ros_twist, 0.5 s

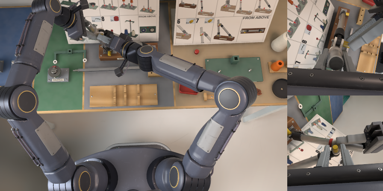R 578 85 1049, 55 72 -42, 0 50 87, 24. L 611 125 1045, 6 -48 -87, -98 -17 3, 31. Base. Camera 124 -56 1989, 24 0 -97, -4 -100 -1

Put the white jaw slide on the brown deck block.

right_twist: {linear: {x: -0.126, y: -0.127, z: 0.064}, angular: {x: 0.00, y: 0.00, z: 0.00}}
right_gripper: {position: 0.024}
left_twist: {linear: {x: 0.000, y: 0.001, z: 0.000}, angular: {x: 0.00, y: 0.01, z: 0.00}}
left_gripper: {position: 0.048}
cmd_vel: {linear: {x: 0.000, y: 0.000}, angular: {z: 0.000}}
